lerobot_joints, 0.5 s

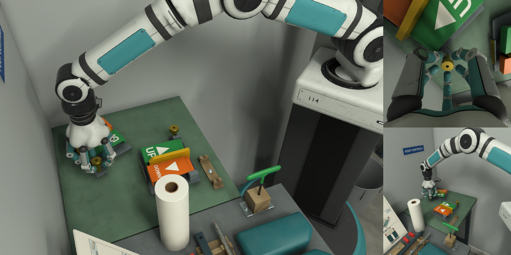R joints 45 59 62 0 58 -109, 546 -490 60, 0 0 -100, 44 90 0, 40, tips 0 -28 147, 26 -8 146, 16 23 146, -16 23 147, -27 -8 146. Torso joints 678. Base. Camera 918 59 754, -61 -40 -69, -54 84 0
{"j1.pos": 45.3, "j2.pos": 59.5, "j3.pos": 62.1, "j4.pos": 0.3, "j5.pos": 58.5, "j6.pos": -109.1, "grip.pos": 25, "thumb_x.pos": 0.0, "thumb_y.pos": -27.6, "thumb_z.pos": 146.7, "index_x.pos": 25.9, "index_y.pos": -8.3, "index_z.pos": 146.2, "middle_x.pos": 16.1, "middle_y.pos": 22.6, "middle_z.pos": 146.5, "ring_x.pos": -16.2, "ring_y.pos": 22.7, "ring_z.pos": 146.6, "little_x.pos": -26.6, "little_y.pos": -8.4, "little_z.pos": 146.1, "t1.pos": 678.4, "forward.pos": 0.0, "left.pos": 0.0, "turn_left.pos": 0.0}

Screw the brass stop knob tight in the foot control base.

{"j1.pos": 45.3, "j2.pos": 59.4, "j3.pos": 62.4, "j4.pos": 0.2, "j5.pos": 57.9, "j6.pos": -158.6, "grip.pos": 19, "thumb_x.pos": 0.0, "thumb_y.pos": -22.4, "thumb_z.pos": 146.7, "index_x.pos": 20.4, "index_y.pos": -6.8, "index_z.pos": 146.2, "middle_x.pos": 13.1, "middle_y.pos": 18.6, "middle_z.pos": 146.5, "ring_x.pos": -13.2, "ring_y.pos": 18.7, "ring_z.pos": 146.6, "little_x.pos": -21.0, "little_y.pos": -6.9, "little_z.pos": 146.1, "t1.pos": 678.3, "forward.pos": 0.0, "left.pos": 0.0, "turn_left.pos": 0.0}
